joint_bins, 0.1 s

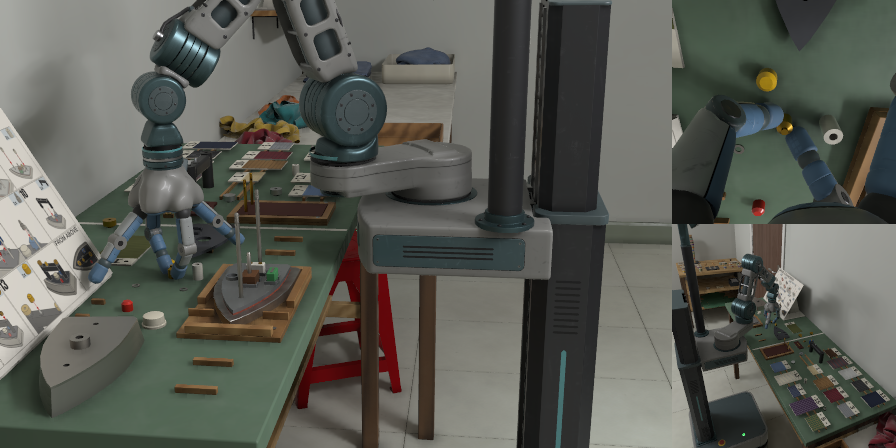R joints -34 3 12 131 0 36 -108, 446 245 20, 0 0 -100, -76 65 0, 11, tips 0 -14 158, 124 0 138, 0 16 158, -124 0 138. Torso joints 581. Base. Camera -12 1470 493, 15 -94 -31, -99 -15 -2

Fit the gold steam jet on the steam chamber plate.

128 128 128 128 128 128 128 0 128 130 127 125 128 130 128 125 126 130 128 130 128 128 128 128
